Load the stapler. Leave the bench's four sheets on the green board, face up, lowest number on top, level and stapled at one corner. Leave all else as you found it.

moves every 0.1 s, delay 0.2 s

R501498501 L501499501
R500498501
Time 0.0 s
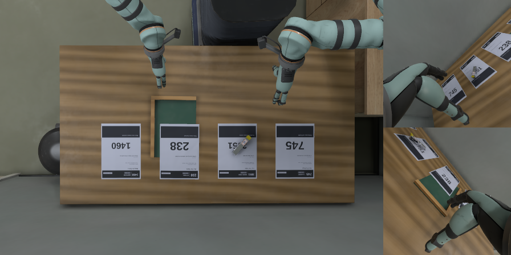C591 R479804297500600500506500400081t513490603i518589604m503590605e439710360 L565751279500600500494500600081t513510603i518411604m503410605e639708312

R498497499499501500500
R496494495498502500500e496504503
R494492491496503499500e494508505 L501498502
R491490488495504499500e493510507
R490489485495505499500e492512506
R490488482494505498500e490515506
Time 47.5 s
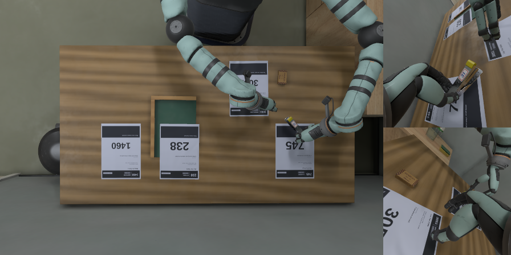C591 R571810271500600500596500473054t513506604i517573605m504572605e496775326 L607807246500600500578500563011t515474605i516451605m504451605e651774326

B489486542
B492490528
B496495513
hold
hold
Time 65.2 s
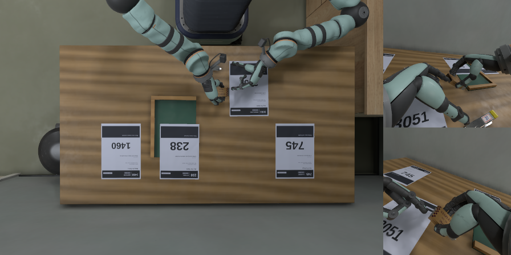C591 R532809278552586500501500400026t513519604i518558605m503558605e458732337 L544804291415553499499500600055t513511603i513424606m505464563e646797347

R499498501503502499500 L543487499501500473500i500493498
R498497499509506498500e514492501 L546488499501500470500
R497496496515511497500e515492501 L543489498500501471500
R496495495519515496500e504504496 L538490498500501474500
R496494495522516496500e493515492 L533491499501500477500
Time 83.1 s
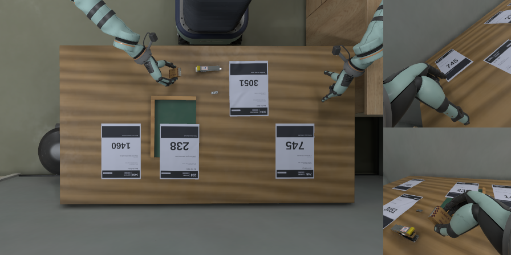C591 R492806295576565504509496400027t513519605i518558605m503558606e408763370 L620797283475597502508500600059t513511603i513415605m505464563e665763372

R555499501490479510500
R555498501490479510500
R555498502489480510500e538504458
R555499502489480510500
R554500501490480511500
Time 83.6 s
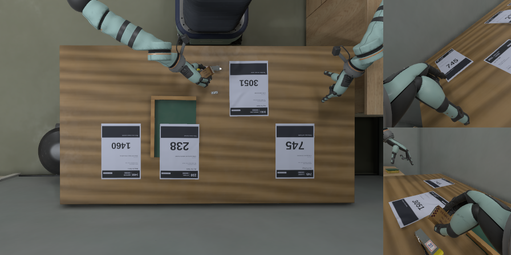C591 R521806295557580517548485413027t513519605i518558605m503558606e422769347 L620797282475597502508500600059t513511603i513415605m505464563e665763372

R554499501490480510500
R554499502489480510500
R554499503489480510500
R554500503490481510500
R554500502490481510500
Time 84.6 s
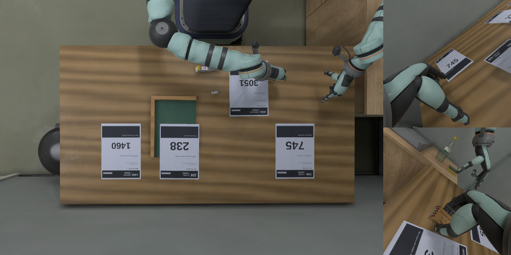C591 R581808296507600507598494480027t513519605i518558605m503558606e486769322 L621797282475597502508500600059t513511603i513415605m505464563e665763372

R506532500e514517504
R499527500m501496498e503514502
R498516500
R498507501
hold
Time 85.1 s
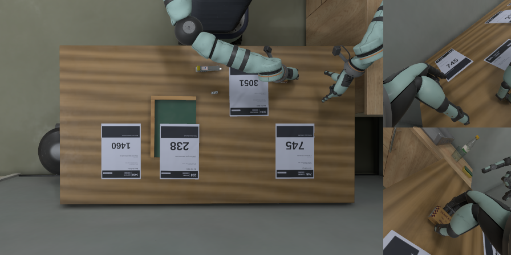C591 R591823296500600501600500494026t513519605i518558605m503558606e502776326 L620797282475597502508500600059t513511603i513415605m505464563e665763372

hold
hold
hold
hold
hold
hold
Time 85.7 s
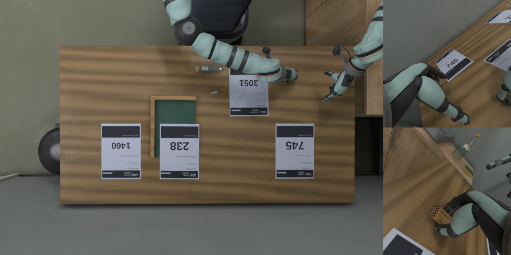C591 R591825296500600501600500493026t513519604i518558605m504558605e501777326 L620797282475597502508500600059t513511603i513415605m505464563e665763372

R498498501
hold
R499498501
hold
hold
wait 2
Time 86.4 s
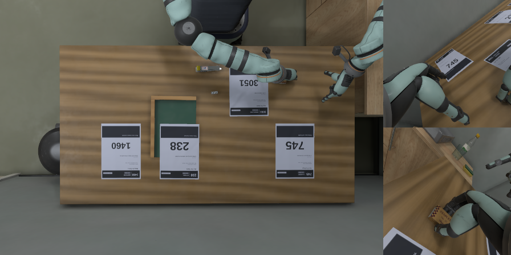C591 R591825296500600501600500493026t513519604i518558605m504558605e501777326 L621797282475597502508500600059t513511603i513415605m505464563e665763372

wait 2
Rt502509498
hold
Rt501507498i500496499m500497499
Rt500503500i500498500m500499500
Rt499500500i500501500m500501500
Rt499499500
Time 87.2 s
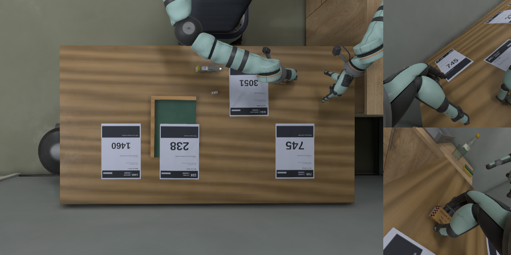C591 R591825296500600501600500493027t514519604i518558605m504558605e501777326 L621797282475597502508500600059t513511603i513415605m505464563e665763372

Rt499499500i500502500m500502500
Rt499498500i500502500m500503500
Rt500496500i500505500m500505500
Rt500494500i500508500m500507500
Rt500495500
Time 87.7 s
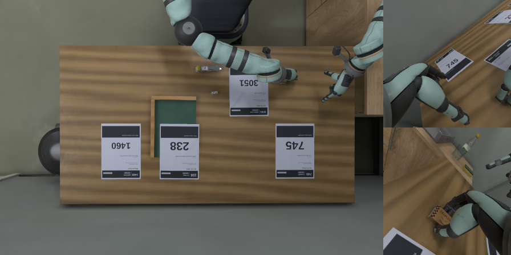C591 R591825296500600501600500493032t513516605i518561606m504561605e501777326 L621797282475597502508500600059t513511603i513415605m505464563e665763372

hold
Ri500501500
Rm499501500
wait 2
R498496501
R498489501
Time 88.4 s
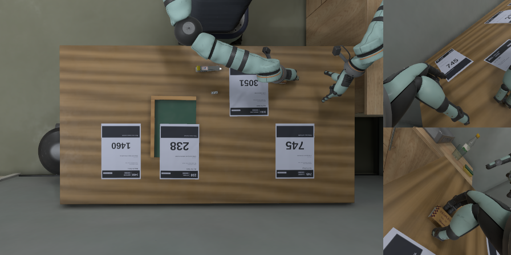C591 R591825296500600500600500493044t513511605i518568606m503568605e501777326 L621797282475597502508500600059t513511603i513415605m505464563e665763372

R499481501
R498473494
R498468485
R498469482
R498474483
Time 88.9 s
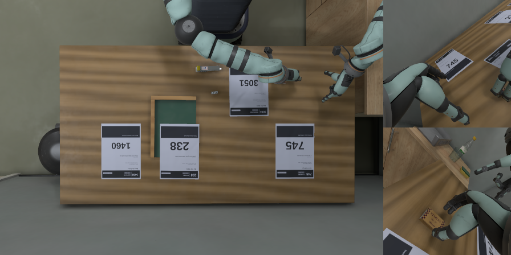C591 R591816293500600500600500493044t513511605i518568606m503568605e502774326 L620797282475597502508500600059t513511603i513415605m505464563e665763372

R497484490
R498493498499500500500
hold
hold
hold
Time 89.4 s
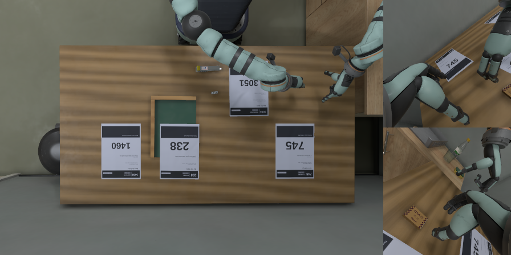C591 R591807287500600500600500494044t513511605i518568606m503568605e508769328 L621797282475597502508500600059t513511603i513415605m505464563e665763372

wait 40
Rt500499500i500502500m500498499
Rt499493501i498509501m500486492
Rt500485500i497516500m501473478
Rt500482499i496518498m502473464
Rt500485498m501483470
Ri498506498m501495480
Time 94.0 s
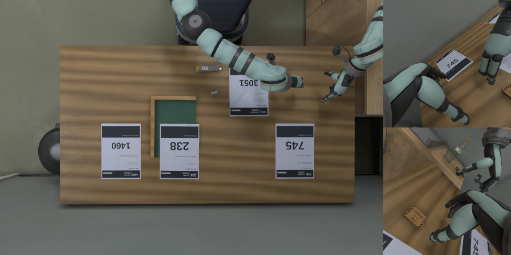C591 R591807287500600500600500493050t513501605i516580606m504547591e508769328 L621797282475597502508500600059t513511603i513415605m505464563e665763372

hold
Rm500500495
hold
hold
hold
hold
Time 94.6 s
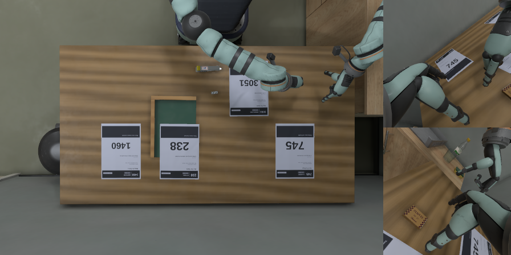C591 R591807287500600500600500493061t513489603i513589604m505537562e508769328 L621797282475597502508500600059t513511603i513415605m505464563e665763372

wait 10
R485499504503506496500t500508501i499492501 L485500504500500501500t500492501i500503500
R469499505507512492500t500513501i499487501 L470503507500499502500t500489498i500508495
R456500506510516489500t500515501i500485501e434506485 L458504509500498502500t500486493i500510491
R449500507512519488500t500513500i500487500 L452505511500498503500t500487487i500508488
R447500509514521487500t500512500i500487500 L450505512500499503500t500489489i500509489
R447501509514521487500t500504500i500496500 L450506513500498503500t500489493i500510494
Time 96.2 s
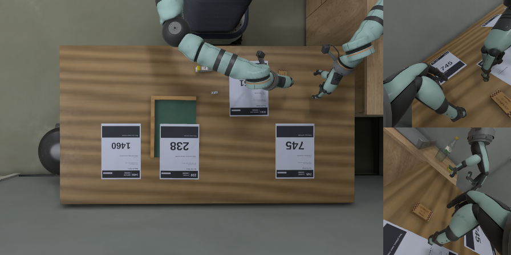C591 R580808288510599507597491478043t513501604i512577605m505537562e488771323 L610799284472596502506500600043t513499602i513425603m505464563e664764369

R448502509514521487500t501512499i501490499m500500499 L450506512500498503500t500498500i500502500
R447502509514521486500t500501500i500498500m501500500 L450506511500498503500t500491498i501511496m500500498
R447501509514521486500t500503500i500496500e441503524 L450506512500498503500t500497499i500502499m500500499
R447501509513520487500t500504500i500495500 L449506512500498503500t501490496i502511495m500500498e478509469
R448502510513520487500t501520496i502480495m500500498 L450506512500498503500t500502500i500498501m500500501
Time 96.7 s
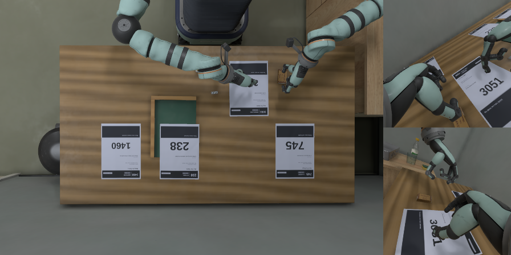C591 R553809293541589521576480438022t513515604i513563605m505537562e450774327 L582803290467595501503500600025t513487592i513435593m505464562e658769357

R448502510514521487500t500501500i500499500m499500500 L450506512500498503500t500501500i500502500m500500501
R449502510514521487500t500497501i500506501 L450507512500498503500i499496502
R450502510513521487500 L451506511500498503500t500501500
R450503510513520487500m500500501 L451506511500499504500
R452502510512519488500 L453506512500499503500
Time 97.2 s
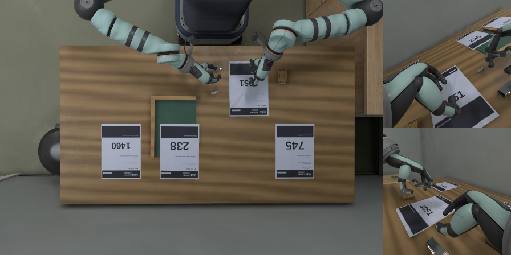C591 R525810297569570518540484410014t513520604i513557605m505537562e422773347 L554808296462593500499500600018t514483590i514440591m505464562e643774340

R462501510510517490500 L461505511499498502500
R473501508508513492500 L470503508499498502500
R486500504 L485501504
R497499502502502499500
hold
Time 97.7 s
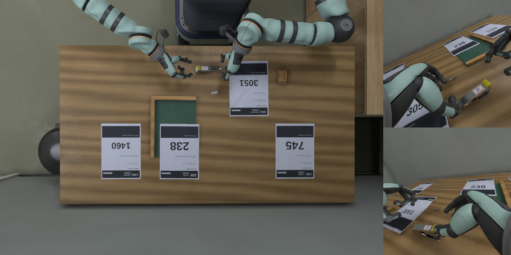C591 R502811301586551504506499400020t513517605i513562605m505537563e408773368 L531811301458591498496500600020t514483590i514438592m505464562e623777328

L501499501
hold
R501499501
L502498501
hold
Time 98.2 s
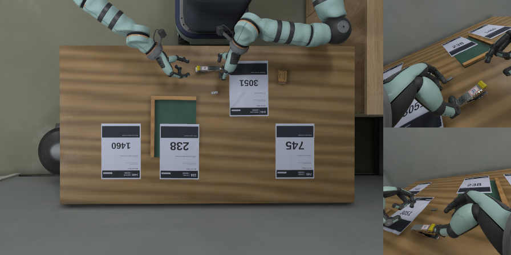C591 R501811301587550504504501400020t513517605i513562605m505537563e407773370 L529811301458591498496500600020t514483590i514438592m505464562e621778327

hold
hold
R505506502 L490503502
R510514503 L479507502
R512519503499499500500 L472511502
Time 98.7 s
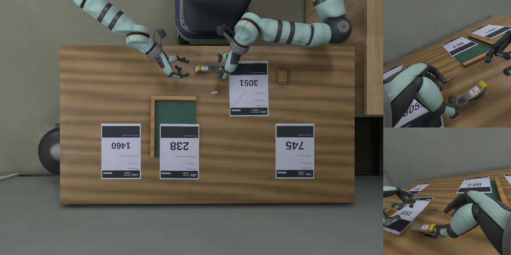C591 R501811301586550504504501400020t513517605i513562605m505537563e407773369 L530811301458591498496500600020t514483590i514438592m505464562e622778328

R513521503 L470512501500499501500
R513516503 L478512501
R512510502 L488511502
R512506502500500500500 L493511502
R511504502 L495511501
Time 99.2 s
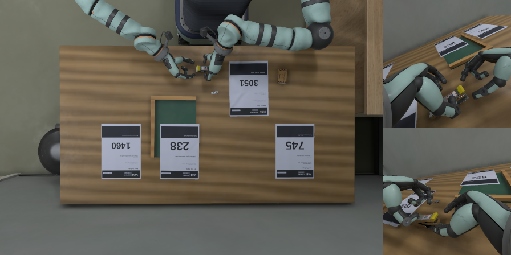C591 R506821301586550504505500400020t513517605i513562605m505537563e409787367 L516818301458591498495500600020t514483590i514438592m505464562e608782324

R507502502 L497506501
L499501501
hold
hold
R501498501
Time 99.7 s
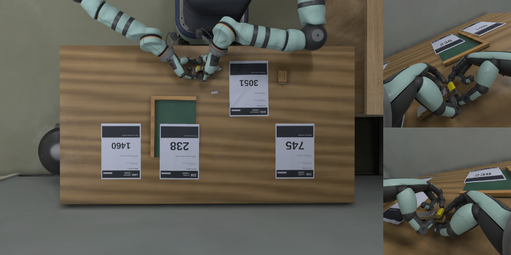C591 R510823302587550504505500400020t513517605i513562605m505537563e411793365 L513823301457590498495500600020t514483590i514438592m505464562e605786324

hold
R502498501
R504498501 L502498501
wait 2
R501499501t500503500 Li500501500
Rt500507500i500496500 Lt501494500i501506500
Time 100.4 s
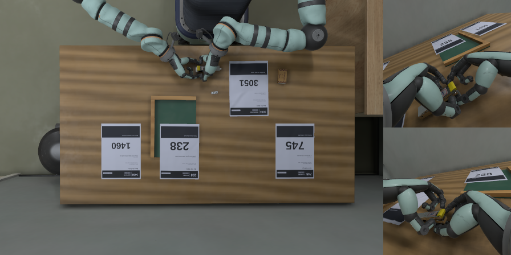C591 R511823302587550504505500400020t513517605i513562605m505537563e412794365 L513823301457590498495500600020t514483590i514438592m505464562e606786324

Lt501488500i501512500
Rt500506500i500496500 Li502512500
Rt500505500i500496500 Li501506500
Rt499505500i499496500 Lt500499500i500501499
Rt499505500i499496500 Lt500504498i501504497m500500499
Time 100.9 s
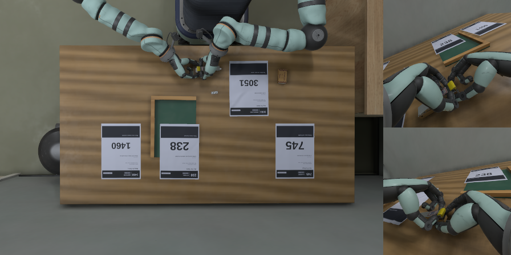C591 R511823302587550504505500400011t513524605i513558605m505537563e412794365 L513823301457590498495500600006t514474591i515448592m505464562e606786324

Rt500505500i500495500 Lt500500497i501508495m500500497
Rt500506500i500495500 Lt500497497i501509496
Rt500501499i500495500 Lt500494498i501506497m500500497
Ri500495500 Lt501492498i502509497m500500497
Rt501508498i501495499 Li502510496
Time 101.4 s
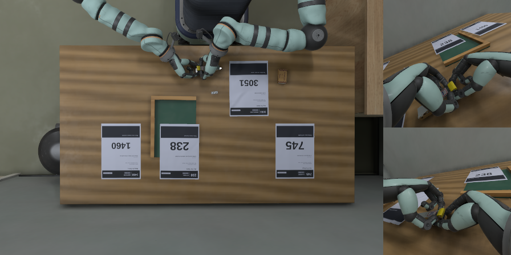C591 R511823302587550504505500400003t512529606i513552606m505537563e412794365 L513823301457590498495500600006t515475589i515450591m505464560e606786324

Rt502515495i502490496m500500498 Lt501493497i502511496m500500497
Rt502521493i502486494m500500497 Lt500492497i501511495
Rt502521493i502485494 Lt500492496m500500497
Rt502520493m500500497
hold
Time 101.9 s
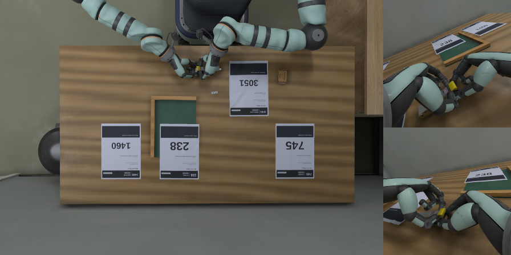C591 R511823302587550505505500400001t513530605i513550605m505537560e412794365 L513822301457590498495500600005t515475590i516450593m505464556e606786324

Ri503485494m500500497 Lt501492496i502511494m500499499
hold
hold
Rm500500498 L502497502
L503495502500500502500
L504492501500500503500
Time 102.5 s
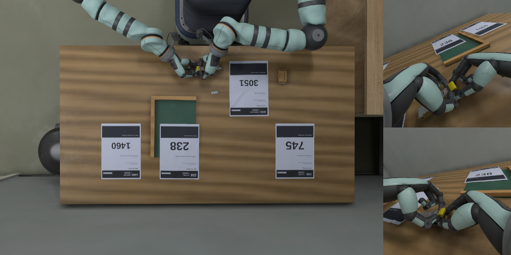C591 R511823302587550505505500400001t512530605i514550605m505537557e412794365 L513822301457590498495500600006t515475590i515450593m505463553e606786324

Rm500500498 L505491501500500504500
L507488502500500505500
L511484502500500507500
Rm500501498 L516482502499500509500
L520483502499500511500
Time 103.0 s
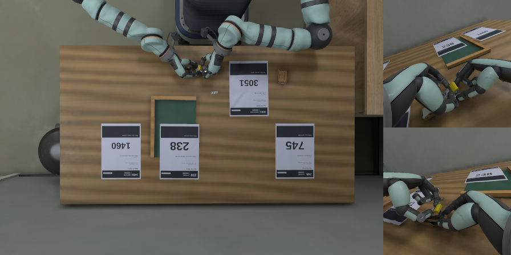C591 R511823302587550505505500400001t513530605i514550605m505537554e412794365 L516818302451587498495500600006t515475591i515451593m505463553e610786325

L524486502499500511500
L526489502500500511500e536505515
L528494502500500512500e538508519
Rt503517493 L528499501499500512500
L528504501499500512500
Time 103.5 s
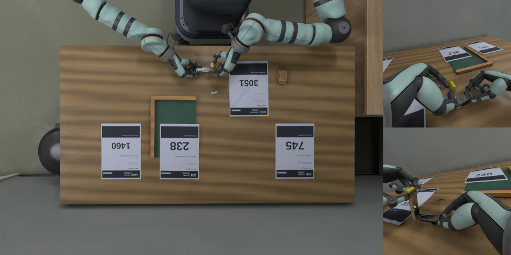C591 R511823302587550504505500400001t513531605i514551606m505538552e412794364 L526810302434575497495500600006t516475591i515451593m505463553e626787330

L527509502500500512500
L524512502500500511500
Rt501516494 L521514502500500510500
L514511502500500507500
L506505501
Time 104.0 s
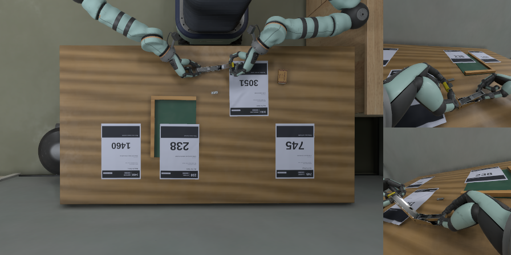C591 R511823302586550505505500400000t514532605i514552606m505538552e412794364 L540813303419559496495500600006t515475590i515451593m505463553e645795345

hold
Lt499496498i502508495m500499499
Lt499498499i501506496
hold
Lm500500501
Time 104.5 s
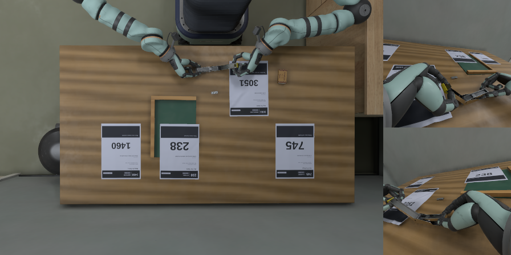C591 R511823302586550504505500400001t514532605i514552606m505538552e412794364 L542816303417555496495500600006t515475591i515451593m505462553e649799350

L499499501t499497498
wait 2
Rt501515494 Lm500500499
Rt501507498i501492498 Lt500498499i501503499
Rt500499500i500501500 Lt500501500i500500501m500500501
Li500499500m500500501
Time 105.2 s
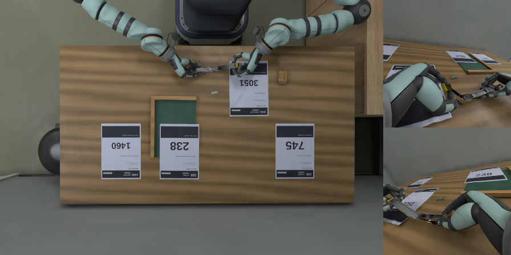C591 R511823302586550504505500400001t514531605i514552606m505538552e412794365 L542816303417555496495500600006t515475591i515451592m505462553e648799350

Rt500499500i500502500 Lt500502500i500498500
Rt500498500i500502500 Lt500503500i500498499
Rt500497500i500503500 Lt499504500i499496500
Rt500491500i500506500m500499504 Lt499507500i499491499m500501503
Ri499503500m500499505 Lt499504500m500500505
Rt500495499i499501499m500500505 Lt500500499m500500505
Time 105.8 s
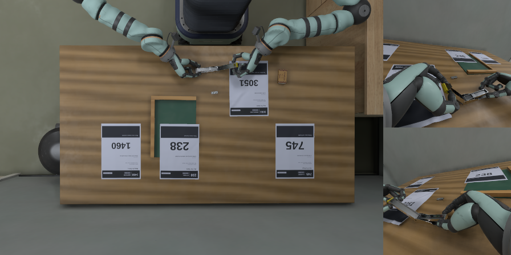C591 R511823302586550504505500400006t513528605i514555606m505538552e412794365 L542816303417555496495500600012t515479591i515448592m505462554e648799350

Rm500500505 Lt500498500i500499500m500500505
Rm500500502 Lm500501504
Rm500500502
R497496501m500500502 L506495502
R491492500 L513489502
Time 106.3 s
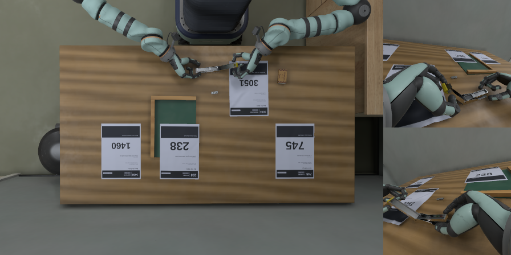C591 R511823302586550504505500400013t513521604i513558605m505537559e412794365 L542816303417555496495500600017t514481591i514440592m505463561e648799350

R492492502501496500500m500500502 L515482499
R493493500500493500500 L513476494
R496495497500492500500m500500501e507450481 L506480491500500497500e502476495
R498497496500493500500m500500501 L498490491500499493500e493482487
R496498495499494500500 L495497491501499491500
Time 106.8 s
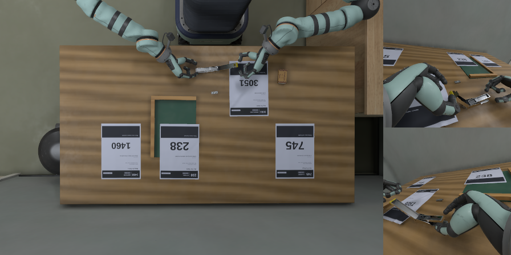C591 R508821302586550509511500401013t513521604i513558605m505537561e410783364 L548809302417555496495500600016t514481591i514441592m505463562e653791352

R496499497500494500500 L493499491501499490500
R498499499500493501500 L493499492501499490500
R500500499500493501500 L493500492501499490500
R500501496500488501500 L488504487501498483500
R500502493500482501500 L482510481502497475500
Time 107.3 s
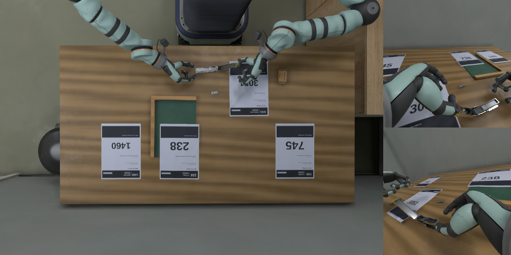C591 R506820299585549520523499403013t513521604i513558605m505537562e418760354 L546808296427568496493499600016t514481591i514441592m505463562e647783344

R500502491500479501500e528494473 L478513477502497470500
R500502492500479501500e523506476 L476515476502497469500
R499501495501482500500e519510480 L479512480502497472500
R500500497501486500500 L484509485502497478500
R501499499499492500500 L491504492501498486500
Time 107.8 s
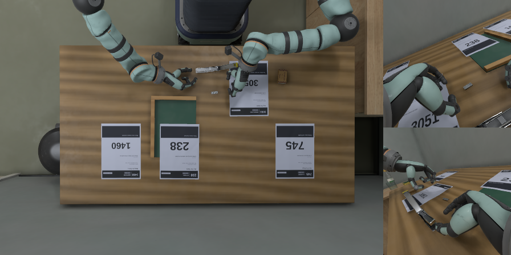C591 R506822296574550546553500415013t513521604i513558605m505537562e430755342 L537815285464593497489499599016t514481591i514441592m505463562e623775328

R502499501 L497501498
hold
hold
L494508500i500501500
L487516498t500498499i500502499
